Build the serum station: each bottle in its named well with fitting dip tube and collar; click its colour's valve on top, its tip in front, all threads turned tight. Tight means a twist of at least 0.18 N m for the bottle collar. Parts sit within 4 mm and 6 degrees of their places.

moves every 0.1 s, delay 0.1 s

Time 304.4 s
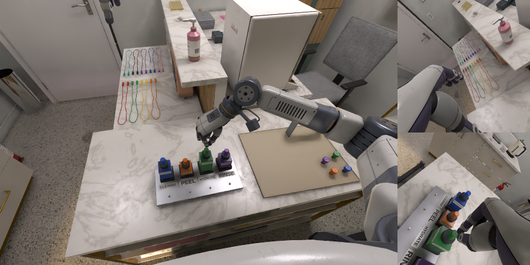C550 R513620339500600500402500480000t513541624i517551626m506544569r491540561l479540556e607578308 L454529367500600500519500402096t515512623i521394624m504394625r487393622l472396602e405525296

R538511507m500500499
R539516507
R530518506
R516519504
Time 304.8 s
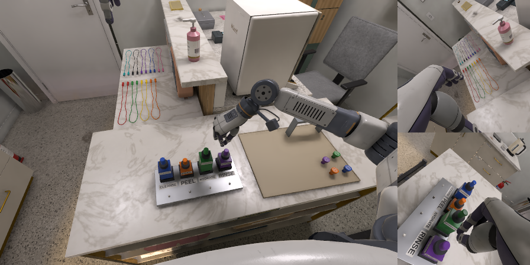C550 R526624341500600500402500480000t513541624i518551626m506544568r490541560l478541555e614577302 L454529367500600500519500402096t515512623i521394624m504394625r487393622l472396602e405525297

R505516502
R501509500t502504499
R500503499
Ri500497499
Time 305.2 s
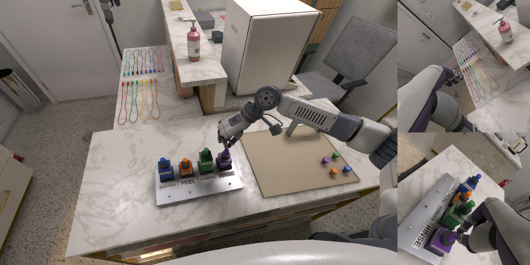C550 R529629342500600500402500480000t513541624i518551626m506544568r490541560l478541555e616578300 L454529367500600500519500402096t515512623i521394624m504394625r487393622l472396602e405525296

hold
R499503500
R499510501i501498499
R499515501t502504498e499502500
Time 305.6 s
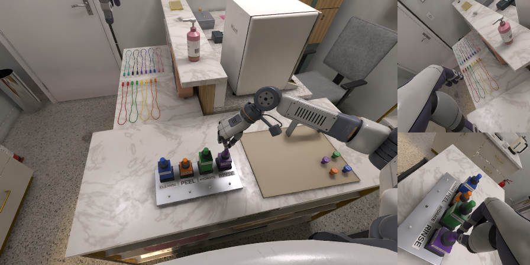C550 R529630342500600500402500480000t513540624i518550625m506544568r490541560l478541555e615579300 L454529367500600500519500402096t515512623i521394624m504394625r487393622l472396602e405525296

R500516501501501500500t501503499i500501500
R501514502t501502499i499503501m500500502r500500502l500499502
R503518501t502509497i501494497
Ri501493497m500500501r500500501l501499501
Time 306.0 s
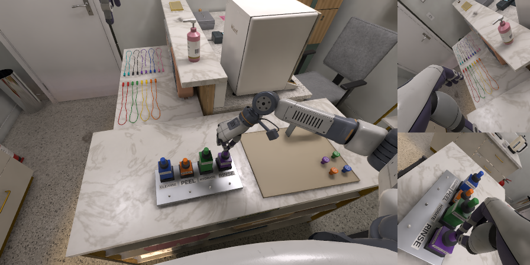C550 R528634343499600501402499481000t513539624i518550625m506544569r490541561l478540556e615580301 L454529367500600500519500402096t515512623i521394624m504394625r487393622l472396602e405525297

R503508501m500500499
R502499500t502511498i500491497r500500499l501500499
R502490500
R501486499i500490496
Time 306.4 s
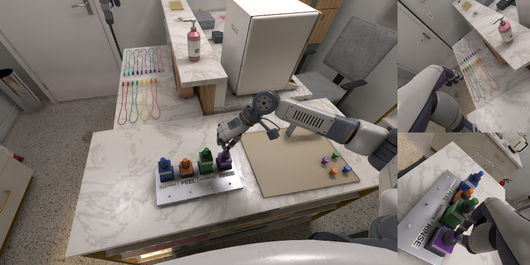C550 R528633342500600500402500481000t513541624i519550625m506544569r490541562l479540556e615579299 L454530367500600500519500402096t515512623i521394624m504394625r487393622l472396602e405525296

R500489498t502507498i499495498
Rm500500501r500500501l500500501
Rt503513496i501490496m500500499r500500499l500500499
Rt504514496i502488496m500500498r500501498l500501498
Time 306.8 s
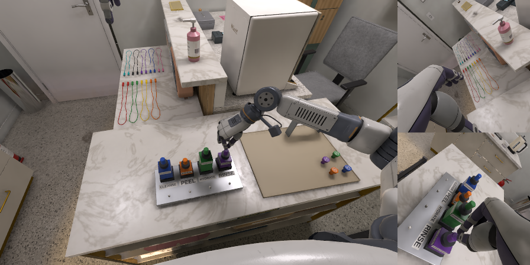C550 R528630342500600501402500481000t512541624i517551625m506543569r490541562l479540556e616578300 L454529367500600500519500402096t515512623i521394624m504394625r487393622l472396602e405525297

Rt504514495i502487495m500500497
R500499500t504514495i502486494m500500497r500501498l500501498
R500493499t503505498i500494498m500500497r500501497l500501498
R500486499t503503499i500497499m500501500r500500499l500500499
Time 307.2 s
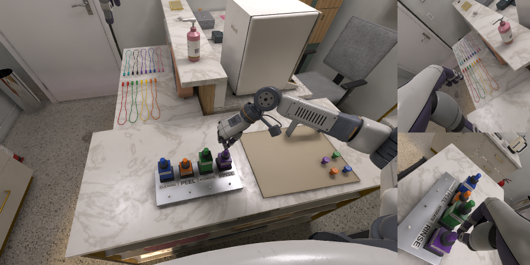C550 R528629342500600500402500481000t512543624i518551626m506544565r490542558l478541553e616578300 L454529367500600500519500402096t515512623i521394624m504394625r487393622l472396602e405525296

R500484500i500497499m500500502r500500501l501499501
R500487500m500500503r500499503l501499502
R500493500t503503499i501499500m500500503l501499503
Rt502502499m500500503r500499503
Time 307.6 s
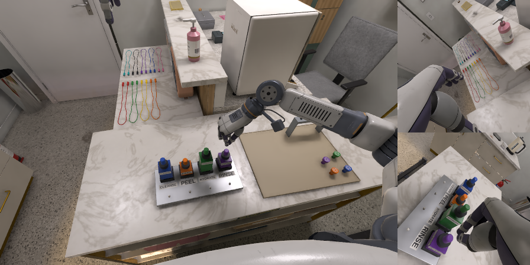C550 R528624342500600501402500481000t512541624i518551625m506544567r490541560l479540554e616576300 L454529367500600500519500402096t515512623i521394624m504394625r487393622l472396602e405525296

Rt502503499m500500503r500500503l500500503
Rt502505498i500497499m500500501r500500501l500500501
Ri501497499
Rt502499500i500504501m500499502
Rt501482503i500522503m499500518
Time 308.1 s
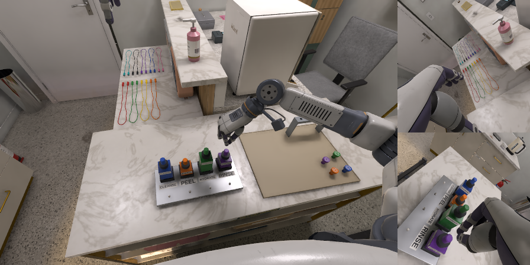C550 R528623342500600500402500481000t513541624i518551626m506544570r490541562l479540557e616576300 L454529367500600500519500402096t515512623i521394624m504394625r487393622l472396602e405525296

Rt499468503i502543501m499517543r500500502l500500501
Rt501457501i505543499m500549550l500500502
Rt501460496i506533495m501560535
Rt502475496i504517496m501546512r500500502l500500502
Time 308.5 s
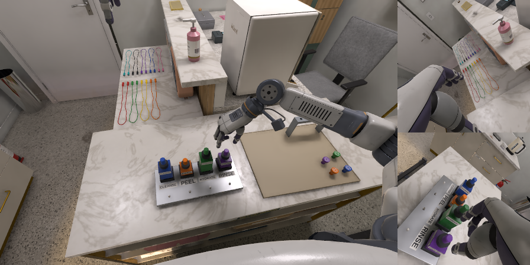C550 R528623342500600500402500481047t513512627i520590628m505559613r490541564l478540557e616576300 L454529367500600500519500402096t515512623i521394624m504394625r487393622l472396602e405525296

hold
Rm500507499
R501499500t500503501i500494502m500496500r500499501
R507490500t500512501i500487501m500488500
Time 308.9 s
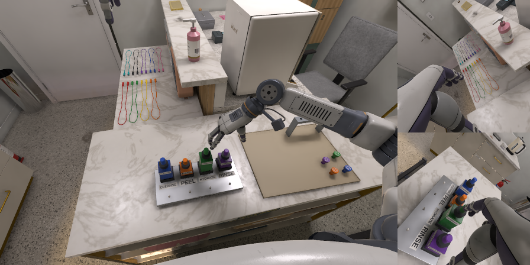C550 R528623342500600500402500481096t515488623i524607624m506605625r490541566l478540559e616576300 L454529367500600500519500402096t515512623i521394624m504394625r487393622l472396602e405525296

R515481501t500511501
R531486501500501500500t500512500i500490499m500488500
R545500501500502500500t500511500i500489500m500488500
R554510501499503500500t500513500i500487500m500488500
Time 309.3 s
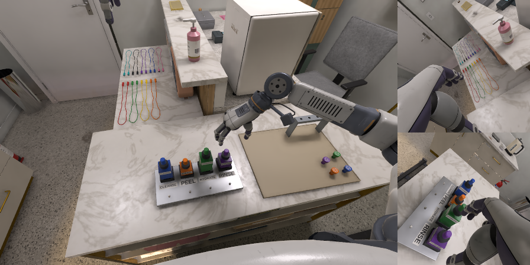C550 R537619342500600500402500482074t515502624i524592625m506590625r490540566l478540559e623571294 L454529367500600500519500402096t515512623i521394624m504394625r487393622l472396602e405525296

R555512502500503500500t500513500i500487500m500488500
R554513502500502500500t500511500i500488500m500488500
R553513502500502500500t500510500i500495500m500495500
R554513502500502500500t500502500i500495500m500496500
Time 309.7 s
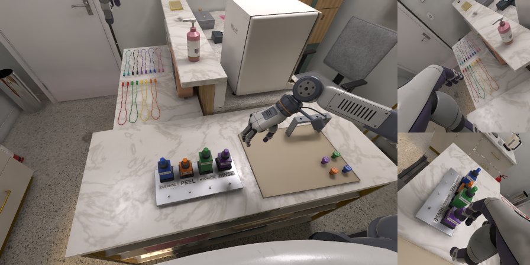C550 R557623343500600501401500485047t515515624i524577625m506577625r490540566l478540559e629567286 L454529367500600500519500402096t515512623i521394624m504394625r487393622l472396602e405525296

R553512502500503499500t500503500
R554512502500503499500t500501500i500499500
R554512501t501507499i499497500m500496499r500501498l501500499
R554512502500502500500t500502500i500499500m500498500r500501500l501499500
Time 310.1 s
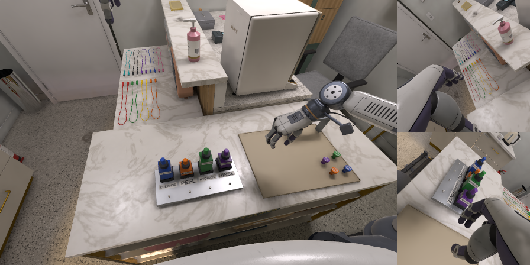C550 R579628343500600501401500489038t515520624i524572625m506573625r490540566l478540559e634561277 L454529367500600500519500402096t515512623i521394624m504394625r487393622l472396602e405525296

R553513502500503500500i500500501m501500500
R553513502499503499500i500501500r500500501
R553512501499502499500t500499500m500501500
R553512502500502500500
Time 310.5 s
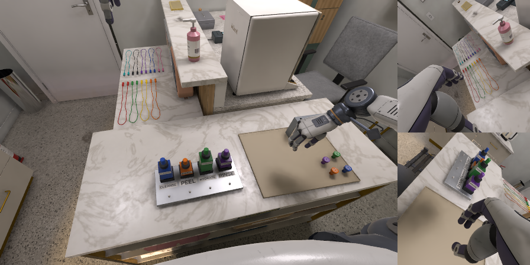C550 R601633344500600500400500493035t515522624i524572626m507572625r490541566l479539559e636559274 L454529367500600500519500402096t515512623i521394624m504394625r487393622l472396602e405525296

R554512502500502500500e498503504
R553513502500503499500
R552514502
R545523501500502499500
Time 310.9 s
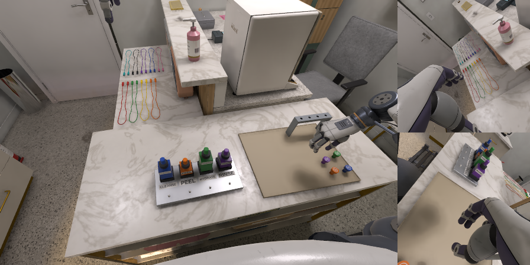C550 R626638344500600500400500497035t515521624i523572625m506572625r490541566l479539559e634561277 L454529367500600500519500402096t515512623i521394624m504394625r487393622l472396602e405524296

R535533501
R520535501
R508530500
R501518500
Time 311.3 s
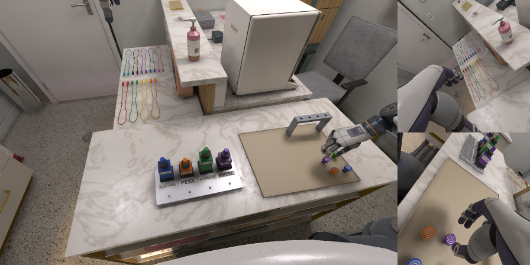C550 R638649344499600501400499498035t515521624i523572625m506572625r490541566l479539559e630570283 L454529367500600500519500402096t515512623i521394624m504394625r487393622l472396602e405524296

hold
R500501500500501500500
R500500500
hold
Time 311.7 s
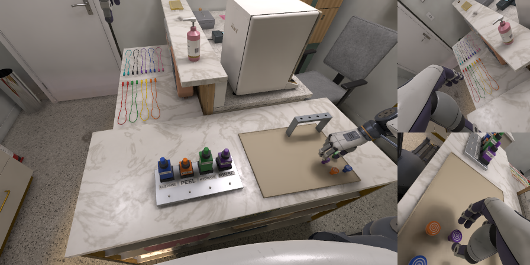C550 R639653344500600500400500498035t515521624i523572625m506572625r490541566l479539559e628573285 L454529367500600500519500402096t515512623i521394624m504394625r487393622l472396602e405524296

hold
hold
R500505502500499499500
R500510503t500505500i500496500m500495500
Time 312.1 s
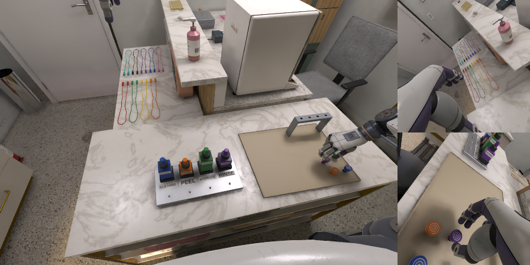C550 R639654344500600500400500498035t515521624i523572625m506572625r490541566l479539559e628573285 L454529367500600500519500402096t515512623i521394624m504394625r487393622l472396602e405524296

R499512502
R500511501t500505500i500496500m500495500
R500507500t500504500i500495500m500495500
Rt500504500m500495500
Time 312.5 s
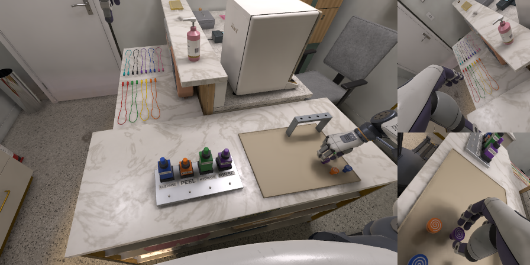C550 R638658345500600500400500498026t515527624i523568625m506567625r490541566l479539559e625576288 L454529367500600500519500402096t515512623i521394624m504394625r487393622l472396602e405524296

Rt500504500i500495500m500495500
R500500500t500499500i501500500m500495500
Rt500503499i500499499m500499499
Rt501510497i499496499m500497498r500500498l500501499
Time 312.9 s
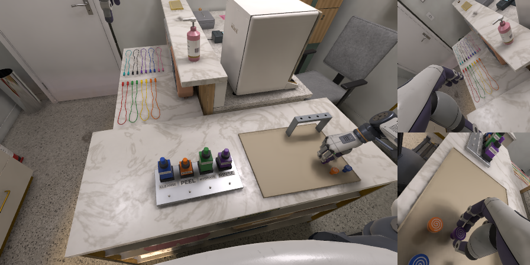C550 R638658345501600500400501498021t515528625i524565626m506562626r490541566l479539559e625576288 L454529367500600500519500402096t515512623i521394624m504394625r487393622l472396602e405524297

Rt501517495i499493498m500495497r500500497l500500497
Rt501512497i499494499m500495498l501500497
R499498500r500500497l501500497
R496486499m500494498r500500497
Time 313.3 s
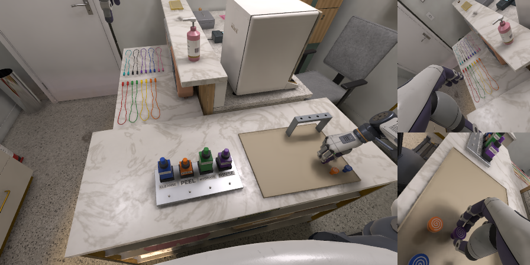C550 R638658345501600500400501498018t515530624i524564625m506562625r490540563l479539557e625576288 L454529367500600500519500402096t515512623i521394624m504394625r487393622l472396602e405524296

R490475498t500512497i499493498l500500498
R476475494r500500497l500500498
R459482490l500500498
R449489487r499500497l500501498
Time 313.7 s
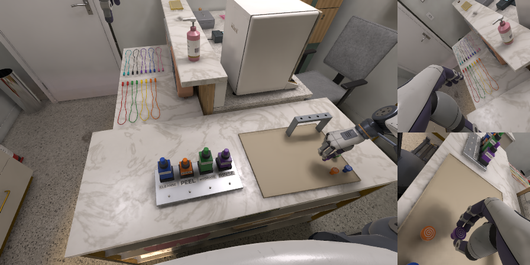C550 R631650344501600500400501498018t515530624i524564625m506562625r491540560l479539554e633567278 L454529367500600500519500402096t515512623i521394624m504394625r487393622l472396602e405524296

R447492487t501515496i499493498m499493497l500501498
R447494487t502516496i499492498m499492497r500501498
R448495487l500501499
R448495487t501515495
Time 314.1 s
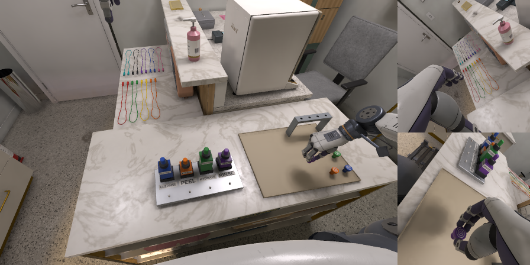C550 R613647339501600500400501498018t515530624i524564625m506562625r490540558l479540552e636560273 L454529367500600500519500402096t515512623i521394624m504394625r487393622l472396602e405524296

R448494487r499501499l500501499
R447494488
R447495488
R448495488i498492497r500502499
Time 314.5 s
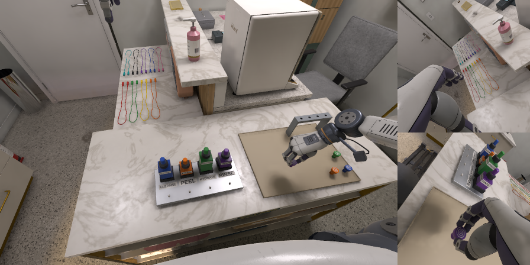C550 R588645334501600500400501498018t515530624i524564625m506562625r490542556l478541551e637558271 L454529367500600500519500402096t515512623i521394624m504394625r487393622l472396602e405524296

R448495487e497504507
R447494487
R447494488
R448495487500500500500
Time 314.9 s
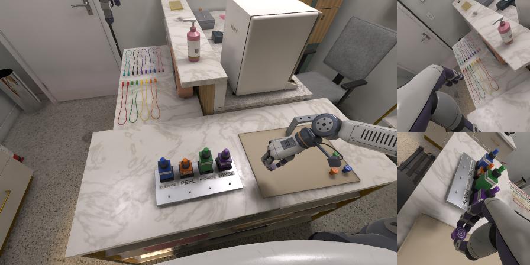C550 R569643329501600500400501498018t515530624i523564625m506562625r490543556l478541551e636560273 L454529367500600500519500402096t515512623i521394624m504394625r487393622l472396602e405525296

R449494487
R448494488
R449497488
R455509489
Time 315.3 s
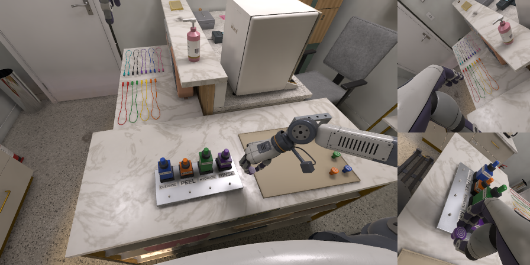C550 R545641324501600500400501497018t515530624i523564625m506562625r490543556l478541551e630570281 L454529367500600500519500402096t515512623i521394624m504394625r487393622l472396602e405525296

R464522491
R479528494
R493526498
R500516499
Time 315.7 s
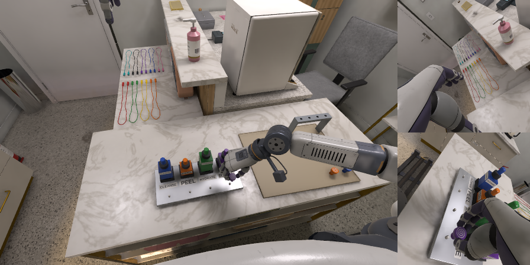C550 R533649320501600500400501498018t515530624i523564625m506562625r490543556l478541551e625580286 L454529367500600500519500402096t515512623i521394624m504394625r487393622l472396602e405525296

hold
R500500500
hold
Rt501518494i499490497m500492496
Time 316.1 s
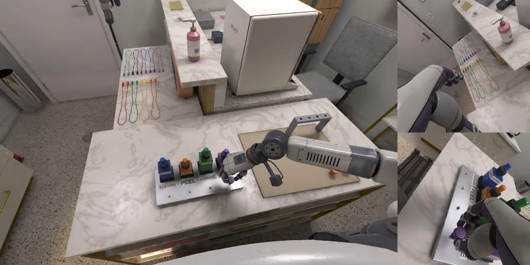C550 R533652320501600500400501498018t515530624i523564625m506562625r490543556l478541551e625580286 L454529367500600500519500402096t515512623i521394624m504394625r487393622l472396602e405525296

R500504501t501521493i499489497m500490496
R500509501i499488496
R501512500t501522492m500489495
R501511500
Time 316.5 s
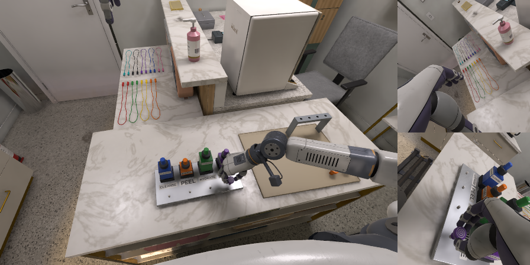C550 R533654321501600500400501498017t515530624i524563625m506562625r490543556l478541551e624581286 L454529367500600500519500402096t515512623i521394624m504394625r487393622l472396602e405525296

R501508500
hold
hold
hold
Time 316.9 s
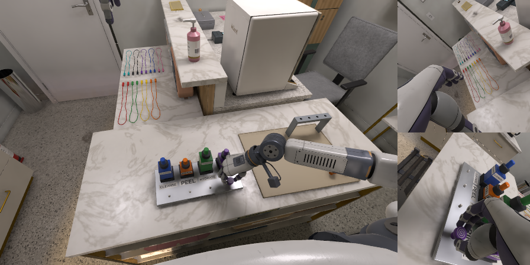C550 R533656321501600501400501498017t514530624i524563625m506561625r490543556l478541551e624582286 L454529367500600500519500402096t515512623i521394624m504394625r487393622l472396602e405525297

R503509500t504532486i497484494m499485493
R504514500t505536484i497482493m499483492
R504517499
R504518500t505536484
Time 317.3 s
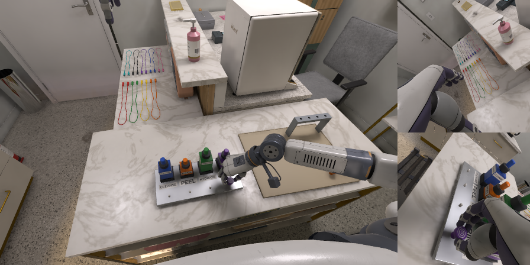C550 R533657321500600501400500498015t515531623i525562624m505561624r490543556l478541551e624583286 L454529367500600500519500402096t515512623i521394624m504394625r487393622l472396602e405525297

R504517500t505536483i496483494
hold
hold
R503512500
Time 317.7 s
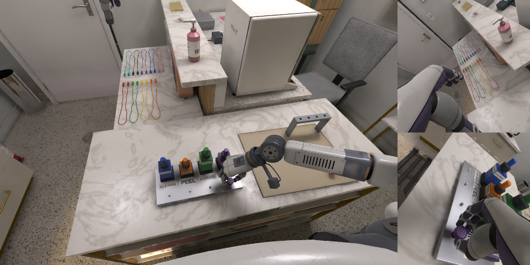C550 R533658322500600501400500498015t515532623i525563624m504560624r490543556l478541551e624583287 L454529367500600500519500402096t515512623i521394624m504394625r487393622l472396602e405525298

R501508500t503527489i497486496m501488495e499499503
R500504500t501510498i499495499m500496499e499499503
R499500500t500499500i500501500m500501500
R499500499t500497500i500503500m499503500
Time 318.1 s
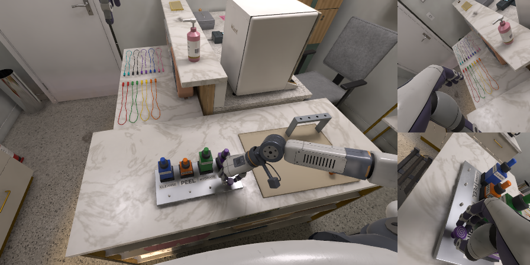C550 R533657321501600500400501498017t515530624i525564625m505561625r490543556l478541551e624582286 L454529367500600500519500402096t515512623i521394624m504394625r487393622l472396602e405525297

Rt500496500i500505500m500505500
Rt500492500i499509500m501510500r500498503l500500503
Rt500492500i499506500m501509500r500496505l500499503
R500499500t500495500m501506500r500499505l501498506
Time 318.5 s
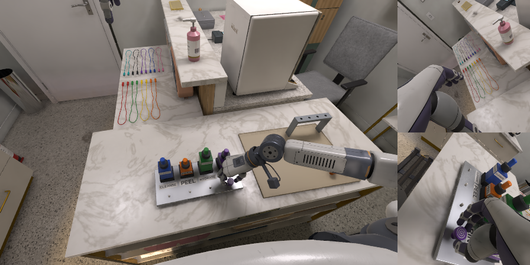C550 R533657321501600500400501498031t515524624i525571625m505568625r490542557l478541552e624582286 L454529367500600500519500402096t515512623i521394624m504394625r487393622l472396602e405524296

R500497500t500499501m501502501r500499503l500499503
R501484501r500500502
R504471501r500500502l500500502
R516464502500501500500r500500502
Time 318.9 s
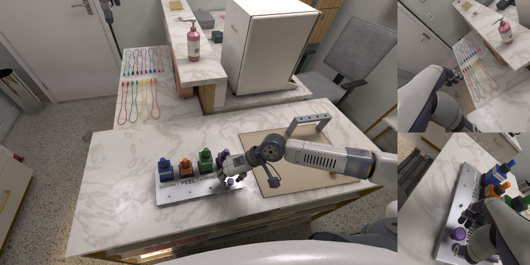C550 R533654321501600500400501498036t515521624i524572625m506572625r490540562l478540556e624581286 L454529367500600500519500402096t515512623i521394624m504394625r487393622l472396602e405524296

R531466503500502500500r500500502
R544479505500502500500r500500502l501500502
R552492507500502500500r500500502
R556499507500503500500r500500502
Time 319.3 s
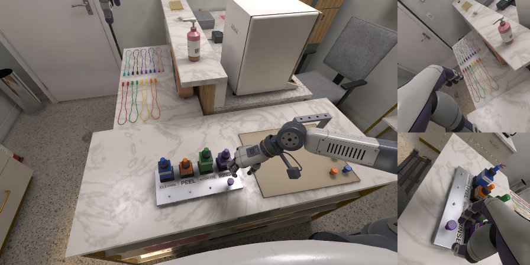C550 R544642322501600501400501500036t515521625i524572625m506572626r490541564l478540558e631569280 L454529367500600500519500402096t515512623i521394624m504394625r487393622l472396602e405525296

R556500507l500499501
R557501507500502500500
R556500507500503500500
R556500507
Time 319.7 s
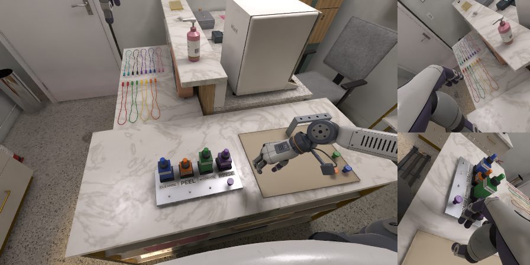C550 R570641325501600501400501504036t515521625i524572625m506572626r490540566l478539560e638554269 L454529367500600500519500402096t515512623i521394624m504394625r487393622l472396602e405525296

R556500507500502500500
R556501507499502500500
R556500506499503500500
R556500506500503500500
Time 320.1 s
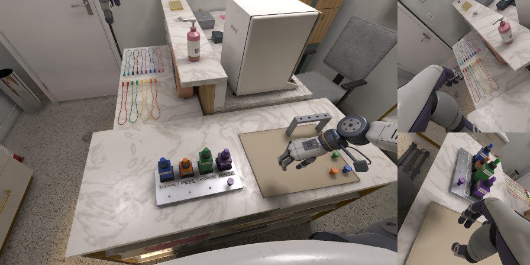C550 R590641327500600500400500507036t515521625i524572625m506572626r490540566l478539560e639548266 L454529367500600500519500402096t515512623i521394624m504394625r487393622l472396602e405525296

R556500507
R556500507500502499500
R555500507500503499500
R556500507500503500500
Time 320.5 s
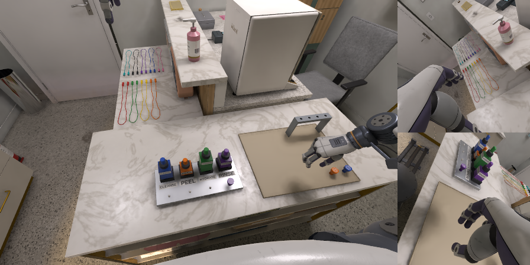C550 R616641330500600500401500511036t515521625i524572625m506572626r490540566l478539560e639547265 L454529367500600500519500402096t515512623i521394624m504394625r487393622l472396602e405525296

R554503506500502500500
R548514506500502500500
R539525505500502499500
R523531503
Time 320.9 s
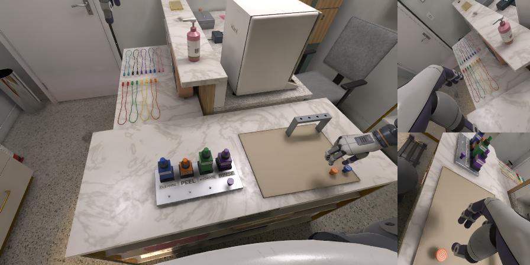C550 R635643332500600501401499514036t515521625i524572625m506572626r490540566l478539560e638552268 L454529367500600500519500402096t515512623i521394624m504394625r487393622l472396602e405525297

R509528501
R501517500
hold
hold
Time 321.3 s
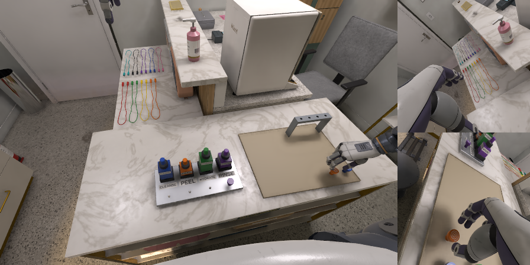C550 R641653333500600500401500515036t515521625i524572625m506572626r490540566l478539560e636562272 L454529367500600500519500402096t515512623i521394624m504394625r487393622l472396602e405525296

hold
R500506499499500500500
R500512498t500506500i500496501m500495500
R500515498
